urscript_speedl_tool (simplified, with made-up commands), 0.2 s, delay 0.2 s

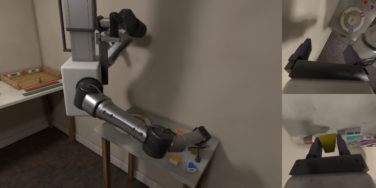R 342 707 876, 2 85 53, -100 6 -5, 44. L -204 237 1391, 50 87 1, -29 18 -94, 94. Base. Camera 1534, 2 41 91, 100 -5 0

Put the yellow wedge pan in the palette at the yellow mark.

right: speedl(in_tool([-0.013, -0.010, 0.014, -0.07, 1.18, -0.38]), a=5)
right: rq_move(160)
left: speedl(in_tool([0.000, 0.000, 0.000, 0.00, 0.00, 0.00]), a=5)
left: rq_move(0)
set_base([0.000, 0.000, 0.00])
